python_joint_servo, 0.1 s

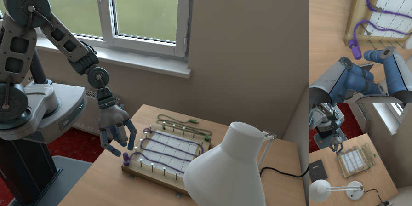R joints 70 -120 23 135 35 19 77, 434 -66 104, 42 -35 -84, 65 -53 55, 0, tips 0 21 128, 22 0 158, 0 -19 96, -24 0 157. Torso joints 503. Base. Camera 670 -543 665, -21 79 -57, 97 25 0
arm.servo_j([1.218, -2.094, 0.401, 2.351, 0.614, 0.326, 1.342])
arm.gripper.move(0.000)
arm.move_thumb(0.000, 0.021, 0.128)
arm.move_index(0.022, 0.000, 0.158)
arm.move_middle(0.000, -0.019, 0.096)
arm.move_ring(-0.024, 0.000, 0.157)
torso.move(0.503)
base.move(0.000, 0.000, 0.000)

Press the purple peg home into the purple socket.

arm.servo_j([1.228, -2.055, 0.369, 2.344, 0.579, 0.336, 1.293])
arm.move_thumb(0.000, 0.029, 0.121)
arm.move_index(0.023, 0.000, 0.157)
arm.move_middle(0.000, -0.024, 0.096)
